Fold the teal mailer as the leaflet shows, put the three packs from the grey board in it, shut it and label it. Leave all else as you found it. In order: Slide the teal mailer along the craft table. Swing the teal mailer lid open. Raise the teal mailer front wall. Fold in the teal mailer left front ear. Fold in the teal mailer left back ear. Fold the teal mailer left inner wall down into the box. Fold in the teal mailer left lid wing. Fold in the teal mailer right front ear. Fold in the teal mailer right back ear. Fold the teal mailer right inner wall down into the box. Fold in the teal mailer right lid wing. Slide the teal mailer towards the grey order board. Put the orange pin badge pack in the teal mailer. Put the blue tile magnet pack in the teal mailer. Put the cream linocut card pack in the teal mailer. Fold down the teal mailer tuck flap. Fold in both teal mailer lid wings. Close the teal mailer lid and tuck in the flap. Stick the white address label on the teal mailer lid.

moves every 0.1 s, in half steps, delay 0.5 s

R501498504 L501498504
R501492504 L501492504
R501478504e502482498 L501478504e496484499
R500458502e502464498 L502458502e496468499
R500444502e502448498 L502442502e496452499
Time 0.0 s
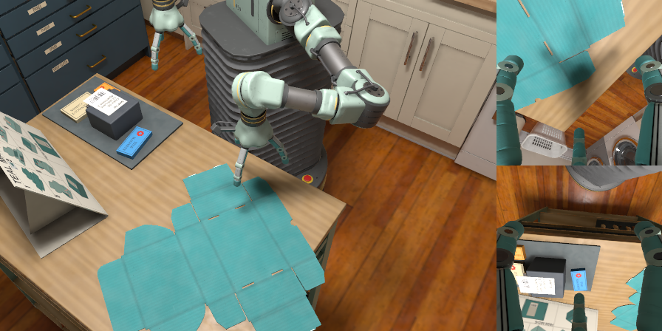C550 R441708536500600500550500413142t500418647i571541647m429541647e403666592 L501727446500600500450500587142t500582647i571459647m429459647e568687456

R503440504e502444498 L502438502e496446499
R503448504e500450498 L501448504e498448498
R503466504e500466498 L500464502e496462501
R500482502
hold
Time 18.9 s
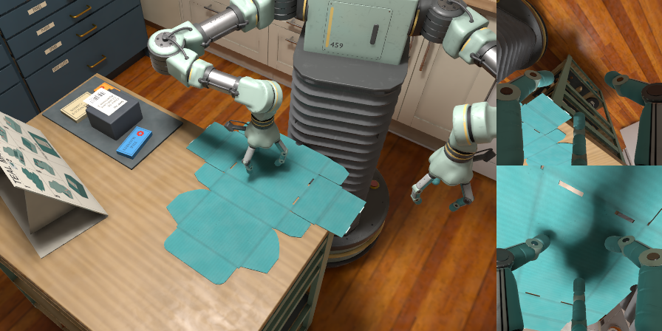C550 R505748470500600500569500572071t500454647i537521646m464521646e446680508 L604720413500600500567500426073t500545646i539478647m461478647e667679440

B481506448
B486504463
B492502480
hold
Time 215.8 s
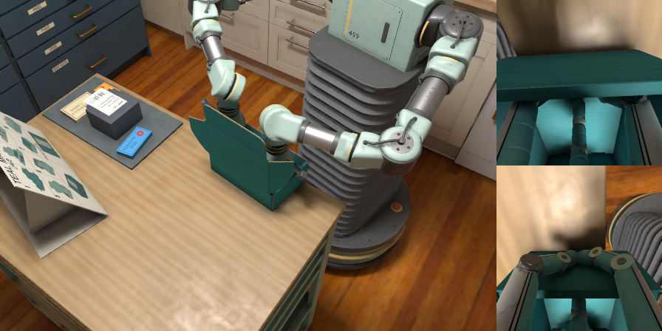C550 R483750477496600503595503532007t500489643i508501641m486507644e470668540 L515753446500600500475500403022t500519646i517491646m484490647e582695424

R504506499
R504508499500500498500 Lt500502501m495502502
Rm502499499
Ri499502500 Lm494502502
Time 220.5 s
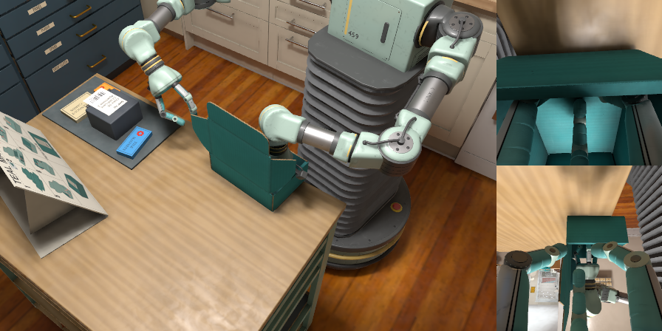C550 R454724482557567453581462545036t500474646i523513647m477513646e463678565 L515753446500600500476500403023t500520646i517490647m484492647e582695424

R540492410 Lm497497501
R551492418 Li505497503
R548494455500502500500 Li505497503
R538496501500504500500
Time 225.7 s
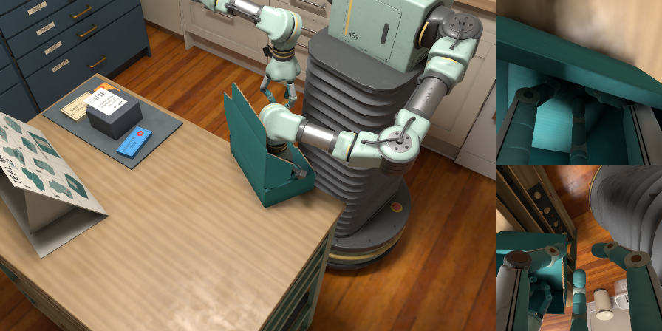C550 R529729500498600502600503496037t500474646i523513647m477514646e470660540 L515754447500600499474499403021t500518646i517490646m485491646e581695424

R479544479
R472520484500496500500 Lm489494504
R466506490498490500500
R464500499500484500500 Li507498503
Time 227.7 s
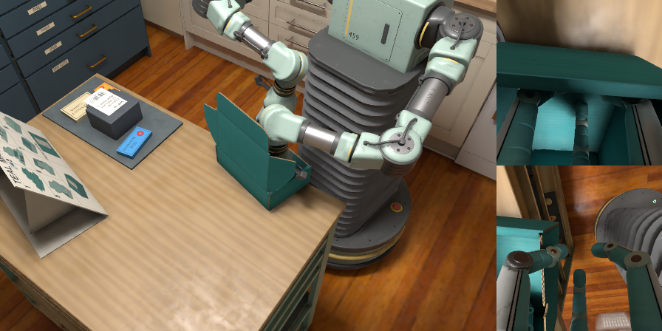C550 R517743492488599508596510527036t500475647i523513647m477514646e475661531 L514753446498600500476500403029t500523649i518490648m477491648e582695424

R465458553483500482500 L499486520501506496500t500497499i503500501m504497499
R441450556476500475500t500502500 L485482536500510498500m503498499
R423448555470502470500t500506499 L471482552500514498500i500500501m500502499
R412450552467502466500 L464490559500516498500t500501500i497501499m497505500
R409454543465502464500t500504499 L472508546500512498500t500501500m496506500
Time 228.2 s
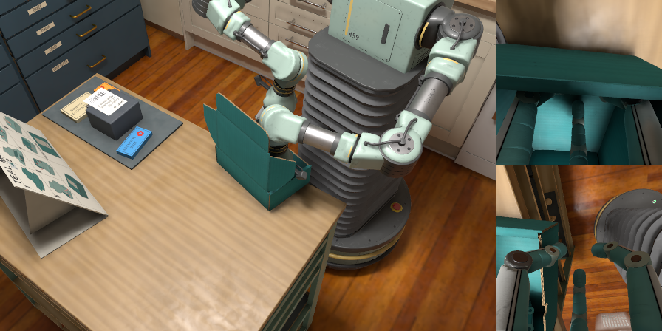C550 R516742494489599507596509527040t500468648i523513647m477514646e473660534 L515753446499600500475500403025t500520647i518490647m485486648e582695424

R407460529465502464500 L482522529500508500500
R409466510465502466500 L495532511i498500499
R409472496465502466500 L501534504
R409478486465502466500 L504530501
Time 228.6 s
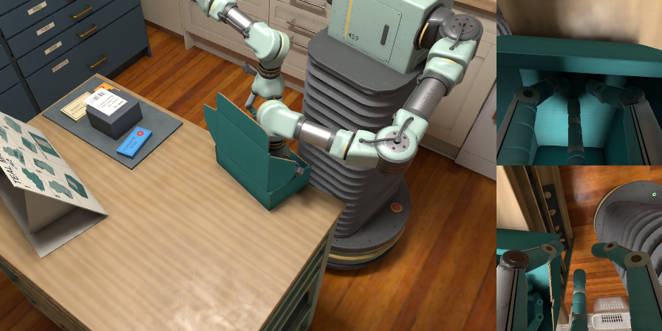C550 R508735501501600495597500526039t500471647i523513647m477514646e464661562 L512751451500600500471501404025t500518647i520490648m487485647e577693427

R405482481465502466500
R400486475465504466500 Lm499501501
R399486469465504466500e502532512
R396490460465504466500 Lm498501501
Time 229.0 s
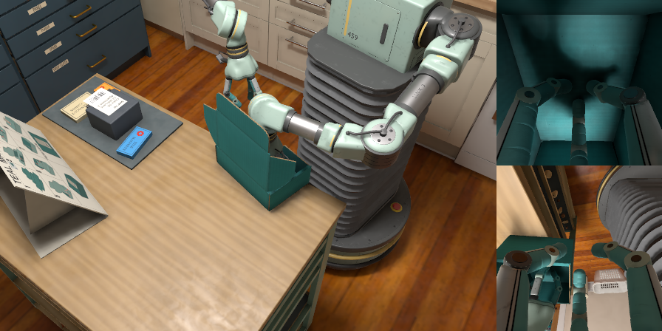C550 R494729505520595476595486526037t500473647i523513647m477514646e464666588 L509753456501600500466500406022t500519646i517491647m485490646e574694429

R392492446467502468500 Li498500501
R390496432470502470500
R396498419472502474500
R427498407477502479500 Lt500500501i497499501m497501501
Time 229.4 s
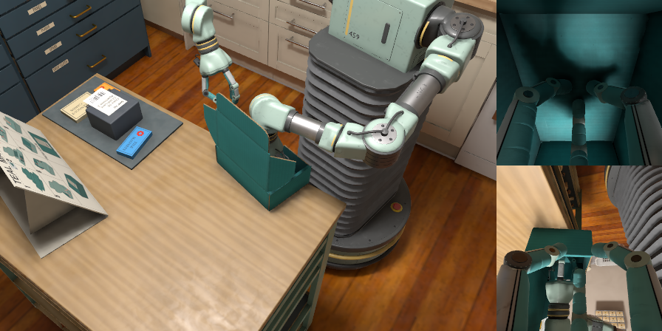C550 R479726502537583459592474529037t500473647i523513647m477514646e465672596 L509754456500600500466500406023t500519646i518491646m484490646e574694429

R464496398482502486500
R506492394 Lm497501502
R529492401 Lm496501502
R531492429
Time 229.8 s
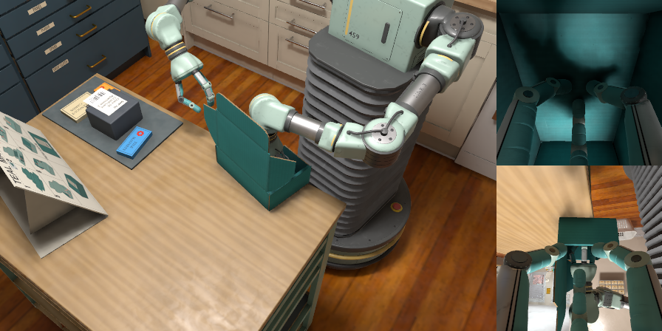C550 R463724494550567445587463533037t500473647i523513647m477514646e463678586 L509754456500600500466500406022t500519646i518491646m485490646e574694429

Lt500500502i496499502
hold
hold
Lt500501501m496501502
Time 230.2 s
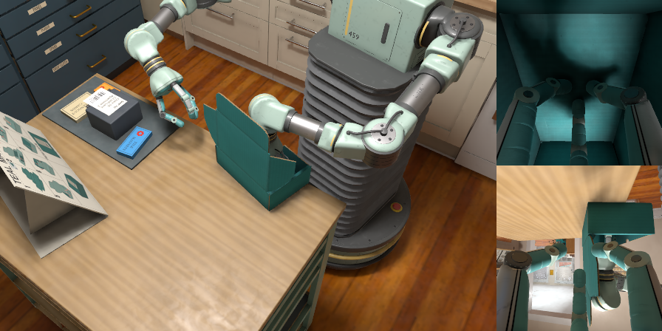C550 R457724478555558439584459537037t500473647i523513647m477514646e463682571 L509754456500600500466500406022t500519646i518490646m485490646e574694429

hold
Li496500500m497500501
Lt500501500i496499500
R498502498
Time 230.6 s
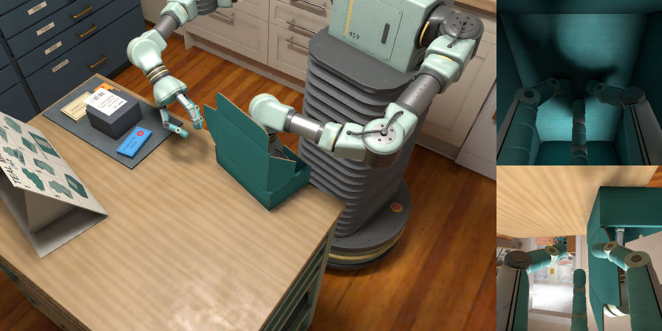C550 R460723471554558439584460536037t500473647i523513647m477514646e463682568 L509753456500600500466500406022t500518647i517490647m483491647e574694430

hold
Lt500501500
Lm497499501
hold
R502498500 Li495498500
Lm498498502
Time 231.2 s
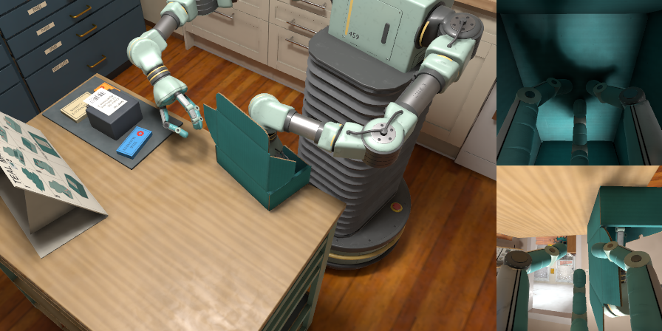C550 R460723471554558439584460536037t500473647i523513647m477514646e463682567 L509753456501600500466500406023t500519647i517491647m483491647e573694430

hold
hold
L504528499m498497502
Lt500501501
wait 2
R502498500
R517490506500502500500 Li498498501
R534484514500504500500 Lt500502502
R546484524500508500500 Li500498501
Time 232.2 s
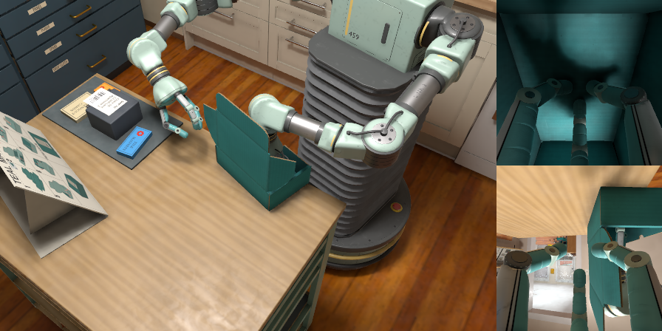C550 R460723471554558439584460536037t500473647i523513647m477514646e463682567 L509754456500600500466500406021t500518646i515491646m483491646e574694429

R549488534500510500500 Lm497498503
R549496536500514498500 Lt500503502i501498502
R551498535500516498500i499502500 Li502498502
R555502531500518498500i499503500 Lt500504502i503498502
R558504526500518500500i500504500e506494562
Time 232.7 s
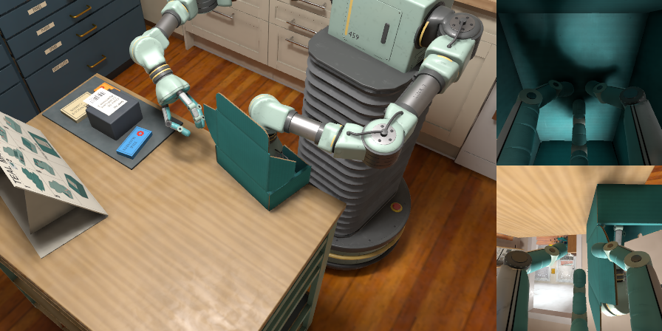C550 R463722473553558438585460535037t500473647i523512647m477514646e463681572 L509754456500600500466500406020t500518646i513490646m484490646e574694429

R561508520500518500500i500505501e504488548 Lt500504502i504498502m496498503
R562508512500520500500i502506501e505490538
R563508500500520498500i502506502e503492520 Lt500505502i505497502
R563506487502520498500i502501501 Lm495497503
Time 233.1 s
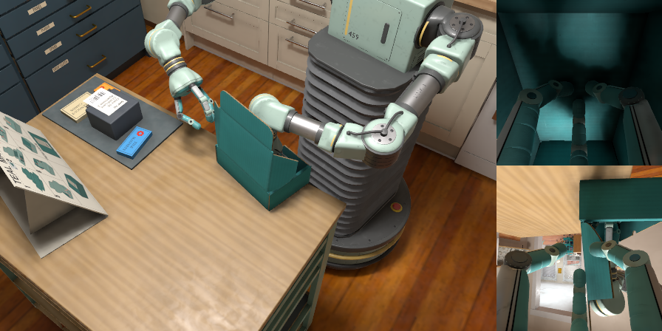C550 R470721478548557433587460528035t500473647i522510646m477514646e463681584 L508753456500600500466500406019t500518646i514491646m484490646e574694429

R559504474500518500500i501498500m500505501 Li505497502
R548502467500516500500m500506502 Li505497502m494497503
R512500486500504500500 Li506496502
R478500515500492500500m498505502 Lt500505502m493497503
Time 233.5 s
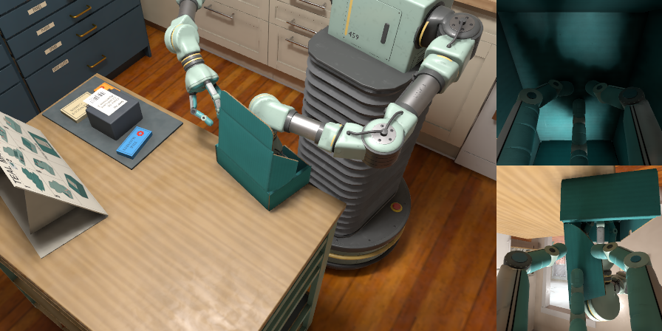C550 R479723481540557429590460518036t500473647i522515647m477509646e464680592 L508753456500600500466500406019t500518647i514491646m485491646e574694429

R464498545500486500500 Li507496502
R476498562500484500500m497502501
R513496567500488500500 Lt500506502m492497503
R541498565m498500500
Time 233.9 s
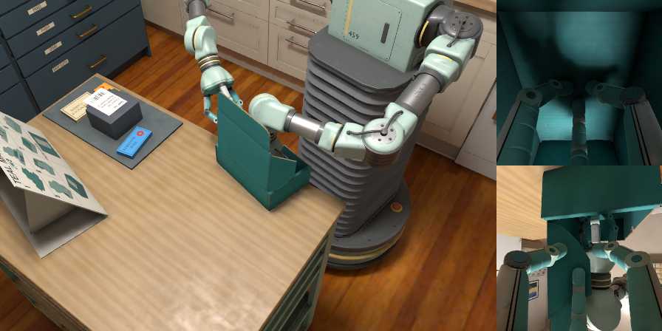C550 R486723477534557425591459510036t500473647i524514647m479513646e464678590 L508753456499600500466500406020t500518646i515491646m485491646e574694429

R545498546 Li507497503
Rm500498499 L508528499t500506503m491497504
hold
Lm491496504
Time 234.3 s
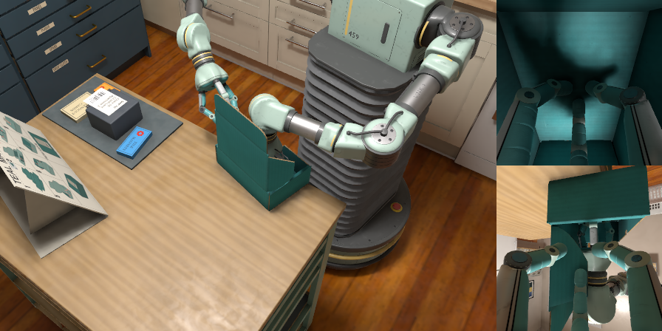C550 R483723485539557428590459517038t500473647i523513647m477516647e465679597 L508754456499600500466500406021t500518646i516490646m485491646e574694429

Rm501499500 L508530499i507497504
Lt500507503m490496504
R490494517506500503500t500491500i507504500m493504500 L508518501t500514503i513494503m484493503
R468484547517500510500t500483500i514508500m485508500 L508498499t500515503i515493503m483492503
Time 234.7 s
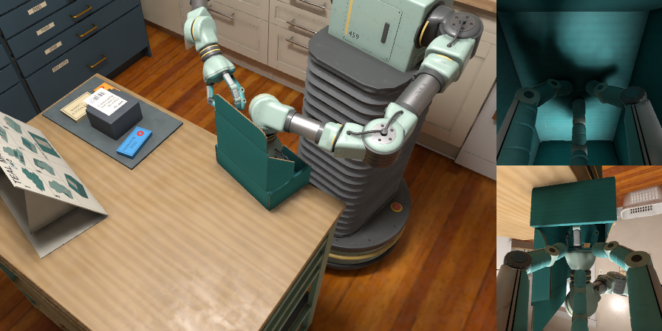C550 R488723491540557429590459518038t500473647i523513647m476514647e467679602 L508754456499600500466500406021t500518646i516490646m485491646e574694429

R446476578528500516500t500476500i521512500m479512500 L518472498t500516503i516492503m482492503
R435470598535502519500t500474500i524514500m476514500 L535444493t500513503i513493503m486492503
R434474606539502521500t500473500i525515500m475514500 L550424493500506500500t500504501i503498501m494496502
R434480610539502521500t500472499i525515499m475514499 L554416499500516500500t500494499i494503499m507502499
R432492610539502521500t500483500i518510499m482510499 L549430505500528500500t500491498i491504498m510505498
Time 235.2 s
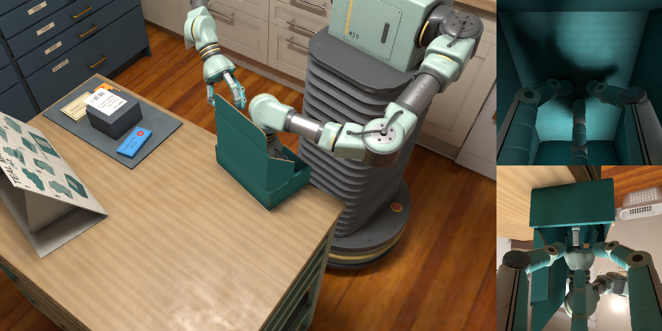C550 R486723494539560430590460517050t500466647i528516647m472517647e467677604 L509754456500600500466500406028t500522646i519489646m480489646e574694430

R430502610539502521500t500489499 L538446511500540500500m510505498
R430510608541502521500t500495500 L528460514500548500500i496502499
R430514608541500523500i501501500 L523468517500552498500m503501499
R430514608541500523500t500499500e510484517 L523470521500552500500
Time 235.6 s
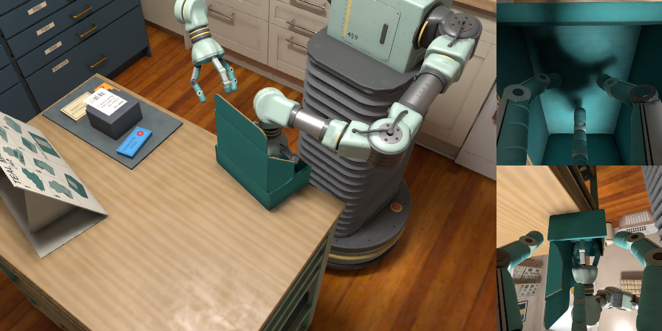C550 R476720509532576443594467509116t500433647i557533647m443533647e470671612 L514745455500600500464500407052t500533649i529484649m468483649e578688425

R432514608539502523500t500501500 L528474530502550500500
R432514608539502523500 L534480542502542500500
R432514608539502523500 L542492555
R432514608541502523500 L539512551
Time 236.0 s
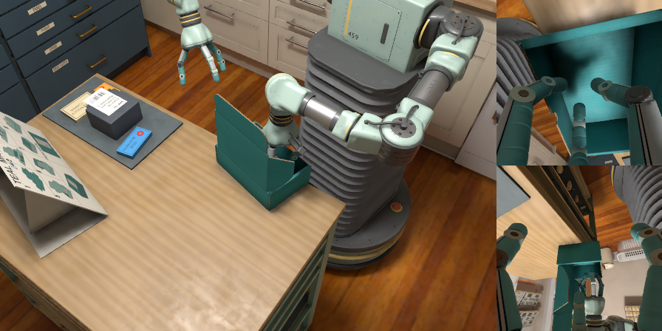C550 R463722529521590463598478501140t500421647i567539646m433539647e473669618 L519737457501600500440500420035t500525647i522487647m478487647e580682422

R432514608541502523500 L527532537500504500500e499536504
R444512592535502517500 L515550518
R464508559 L507558507
R482502529511500507500 L504550501
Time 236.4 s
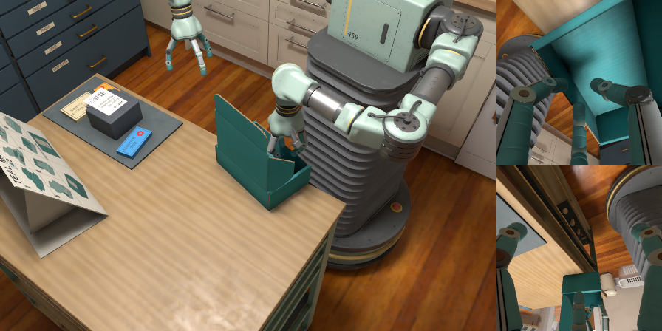C550 R451724547509598482599490497139t500422647i567539647m433539647e475668621 L525734464501600500424501434034t500525647i522487647m479487647e580679422

L504532499
L504514499
hold
hold
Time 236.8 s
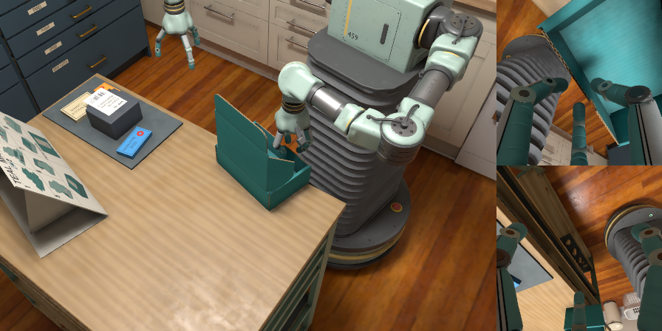C550 R443726560501600498600499495139t500422647i567539647m433539647e476668623 L527740467501600500424501435034t500525647i522487647m479487647e580684422

hold
hold
R504496499
R506496501 L506496499
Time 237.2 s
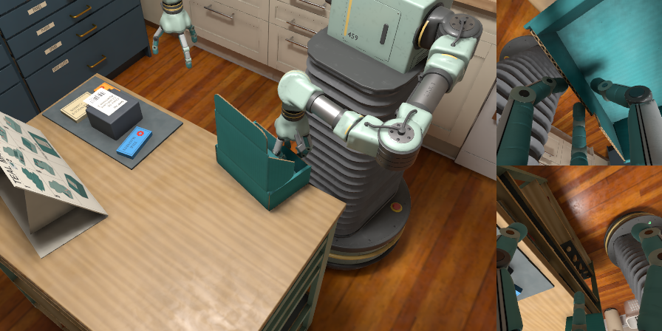C550 R442727561500600500600500495139t500422647i567539647m433539647e476668623 L527745467501600500424501435034t500525647i522487647m479487647e581687422

R506494501
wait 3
Lt500496500i496502500m503502500
Lt500494500i495503500m504503500
Lt500494500i495503500m504503500
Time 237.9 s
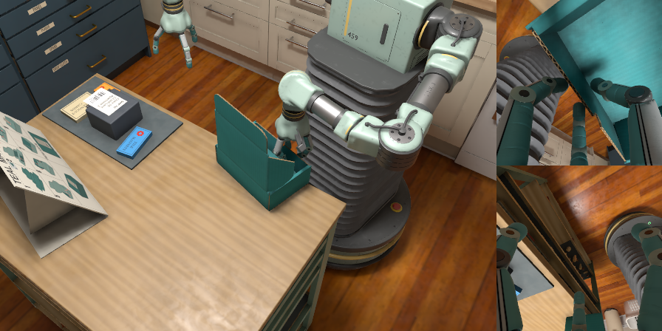C550 R442726561500600500600500495139t500422647i567539647m433539647e476668624 L527745467501600500424501435034t500525647i522487647m479487647e581687422

Lt500494500i495503500m504503500
Lt500494500i495503500m505503500
Lt500494500i495503500
Li495503500m505502500
Lt500500499i494503500m505503500
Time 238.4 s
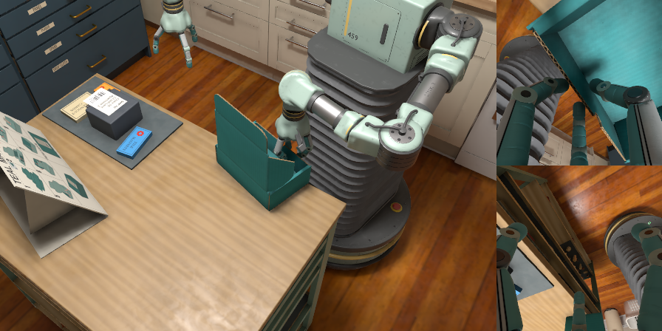C550 R442726561500600500600500495139t500422647i567539647m433539647e476668624 L527745467501600500424501435025t500520647i518490647m482490647e581687422

Li494503499m505503500
Li494503499m505503499
Lt500501500i495503499m505503499
Li496503500m505503500
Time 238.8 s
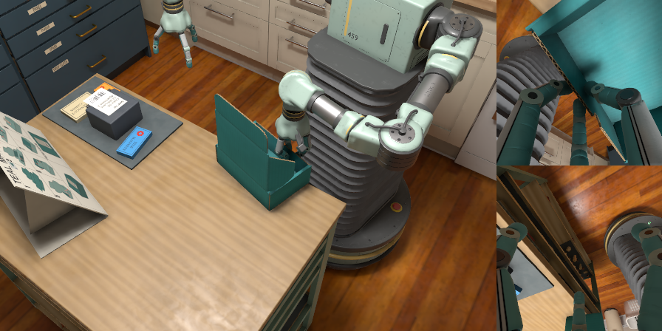C550 R442726561500600500600500495139t500422647i567539647m433539647e476668624 L527745467501600500424501435015t500515647i513492647m486492647e581687422

hold
Lt500497499i496502498m504502498
Lt500488494i484509488m515508489
Lt500495500i497501499m504501499
